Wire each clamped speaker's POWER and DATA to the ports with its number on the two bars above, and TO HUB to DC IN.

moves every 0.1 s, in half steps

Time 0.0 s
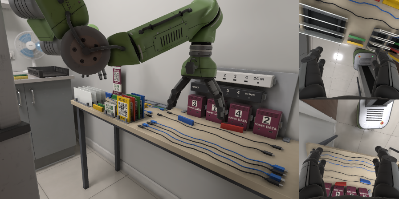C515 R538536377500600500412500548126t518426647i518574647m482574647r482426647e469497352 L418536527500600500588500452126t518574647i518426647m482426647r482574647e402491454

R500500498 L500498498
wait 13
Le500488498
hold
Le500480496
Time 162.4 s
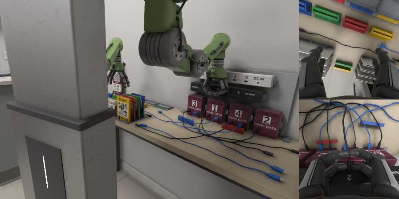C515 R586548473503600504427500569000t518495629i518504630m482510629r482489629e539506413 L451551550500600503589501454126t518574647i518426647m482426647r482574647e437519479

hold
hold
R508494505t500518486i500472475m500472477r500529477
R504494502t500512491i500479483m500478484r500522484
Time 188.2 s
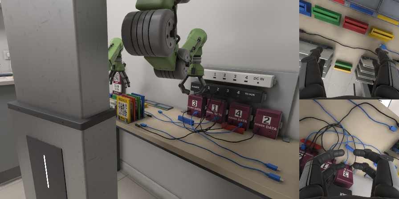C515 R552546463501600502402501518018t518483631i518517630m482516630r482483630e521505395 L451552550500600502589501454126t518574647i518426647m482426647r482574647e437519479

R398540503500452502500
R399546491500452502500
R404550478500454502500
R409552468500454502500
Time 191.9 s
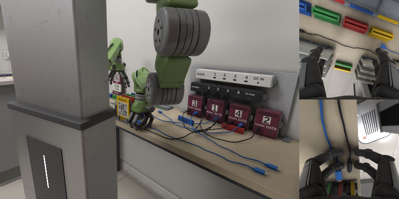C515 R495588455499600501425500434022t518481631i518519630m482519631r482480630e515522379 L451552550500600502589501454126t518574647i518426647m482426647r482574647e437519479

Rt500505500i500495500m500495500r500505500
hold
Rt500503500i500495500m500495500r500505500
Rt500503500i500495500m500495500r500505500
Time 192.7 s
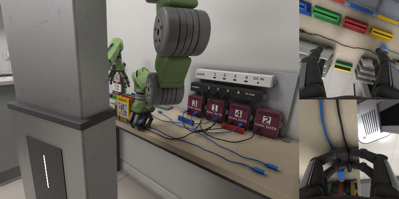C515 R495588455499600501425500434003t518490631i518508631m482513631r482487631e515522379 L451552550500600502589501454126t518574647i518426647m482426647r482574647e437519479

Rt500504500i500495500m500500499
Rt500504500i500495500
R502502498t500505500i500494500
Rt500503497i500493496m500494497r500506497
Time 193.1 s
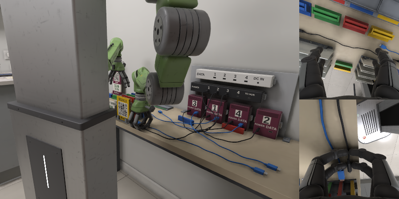C515 R495588455499600501425500434000t518492632i518507632m482513630r482486631e515522379 L451552550500600502589501454126t518574647i518426647m482426647r482574647e437519479

Rt500512491i500481486m500482489r500519489
Rt500519484i500472475m500472479r500528479
Rt500520483i500470472m500471476r500530476
Rt500518485i500472475m500471477r500529477
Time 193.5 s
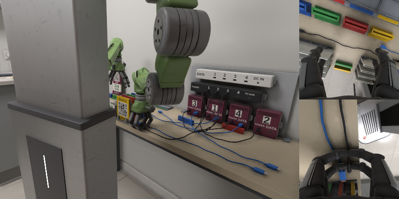C515 R495588455499600501425500434000t518495629i518504629m482510629r482489629e515522379 L451552550500600502589501454126t518574647i518426647m482426647r482574647e437519479

hold
hold
hold
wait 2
R502500498
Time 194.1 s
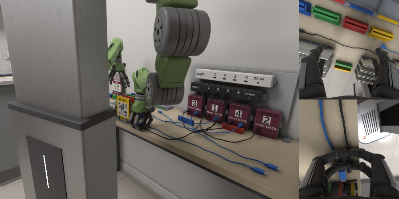C515 R495588455499600501425500434000t518495629i518504629m482510629r482489629e515522379 L451552550500600502589501454126t518574647i518426647m482426647r482574647e437519479

hold
hold
hold
hold
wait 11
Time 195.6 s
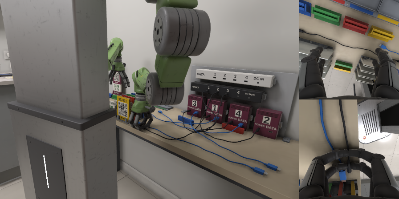C515 R495588455499600501425500434000t518495629i518504629m482510629r482489629e515522379 L451552550500600502589501454126t518574647i518426647m482426647r482574647e437519479

hold
hold
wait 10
R504472498
R512442499500506500500
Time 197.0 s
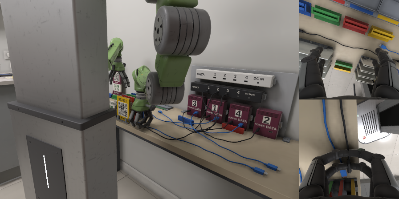C515 R496584455499600501425500434000t518495629i518504629m482510629r482489629e515522379 L451552550500600502589501454126t518574647i518426647m482426647r482574647e437519479

R537424507500518500500
R563422511500530500500
R584426517500538500500
R592434520498540500500
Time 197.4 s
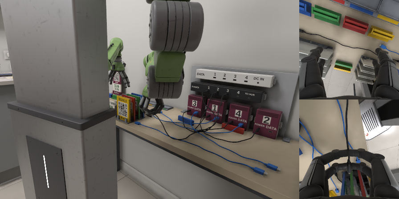C515 R510569458498600502412499453000t518495629i518504629m482510629r482489629e514518380 L451552550500600502589501454126t518574647i518426647m482426647r482574647e437519479

R596438522498542498500
R598442522500542498500
R602444521500540498500
R604444517500542498500e516466543 Le500502500
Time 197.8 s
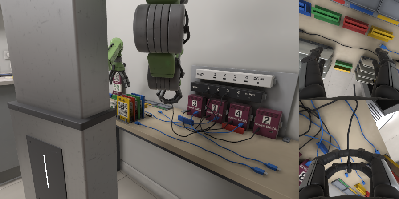C515 R531556463499600502402499482000t518495629i518504629m482510629r482489629e515513387 L451552550500600502589501454126t518574647i518426647m482426647r482574647e437519479

R605448507500542498500
R604454497500542498500
R605460483500544498500
R605466467500544498500
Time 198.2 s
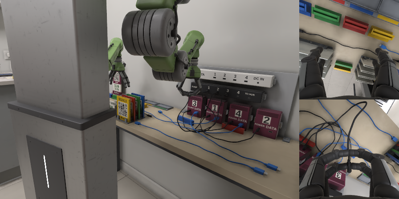C515 R554547461499600502401499514000t518495629i518504629m482510629r482489629e520507394 L451552550500600502589501454126t518574647i518426647m482426647r482574647e437519479

R602476451500544498500
R599480443500542498500
R597486437498542498500
R597488437498544500500
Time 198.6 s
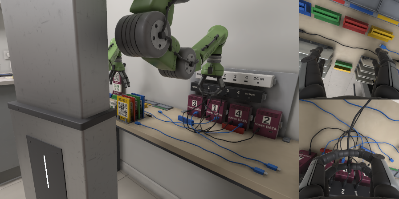C515 R575543449500600502411499545000t518495629i518504629m482510629r482489629e525504394 L451552550500600502589501454126t518574647i518426647m482426647r482574647e437519479

R602494449500548500500
R602504469502546502500
R589518502507530507500
R569526532511514509500
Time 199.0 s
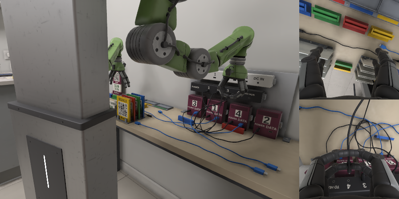C515 R596545446495600505426493567000t518495629i518504629m482510629r482489629e537505398 L451552550500600502589501454126t518574647i518426647m482426647r482574647e437519479

R545526538508504505500
R527518530506500501500
R512510517
hold
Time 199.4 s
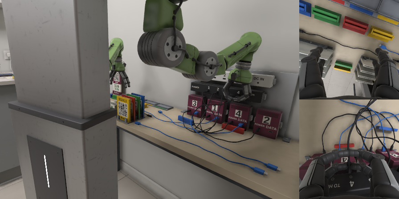C515 R601549452493599509427489568000t518495629i518504629m482510629r482489629e544506403 L451552550500600502589501454126t518574647i518426647m482426647r482574647e437519479

hold
hold
hold
hold
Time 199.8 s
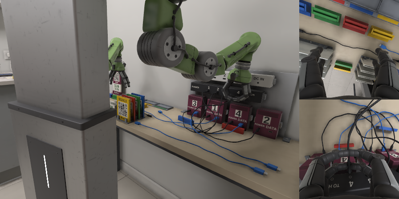C515 R601549452494599509427489568000t518495629i518504629m482510629r482489629e544507403 L451552550500600502589501454126t518574647i518426647m482426647r482574647e437519479

hold
hold
hold
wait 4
R502494504
